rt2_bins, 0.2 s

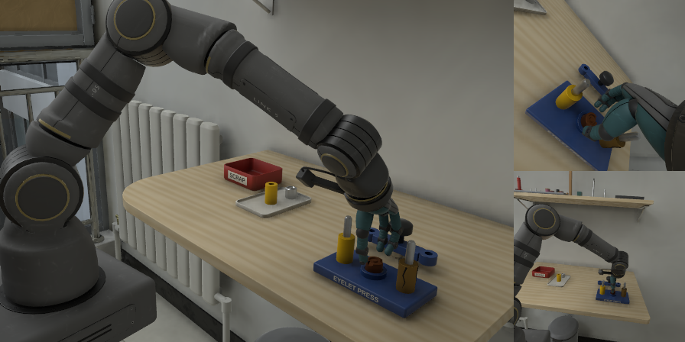R 395 -351 907, 0 0 -100, 99 -13 0, 39, tips 13 13 104, 18 65 105, 4 65 105. Base. Camera -236 -632 1255, 73 60 -32, 64 -77 2

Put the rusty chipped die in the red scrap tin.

0 128 128 121 128 128 128 158 128 130 128 128 125 128 128 126 128 128 128 128
